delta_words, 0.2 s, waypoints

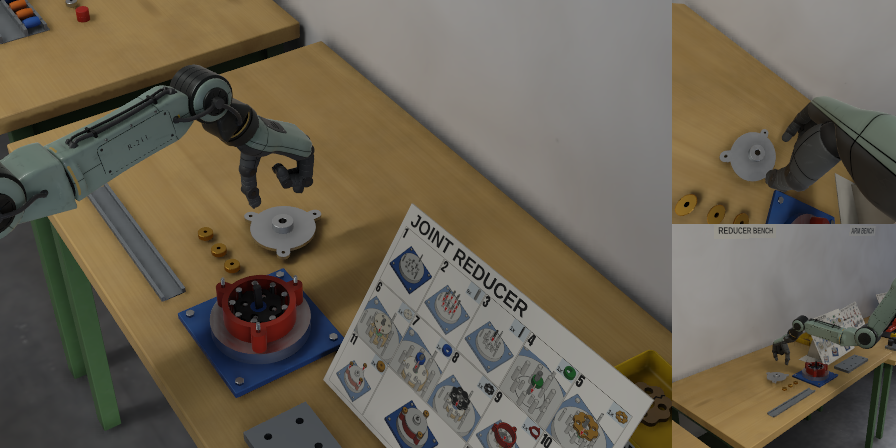R -93 1038 1278, -1 100 -2, 88 1 47, 38, tips 20 15 149, 20 91 150, 8 53 90, -14 48 79. Base. Camera 1975, 0 66 76, 100 0 0

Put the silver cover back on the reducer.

R right 2 down 29 away 20 ccw 4 close 11t500510500i500497500m501500500r500500500 B500500500
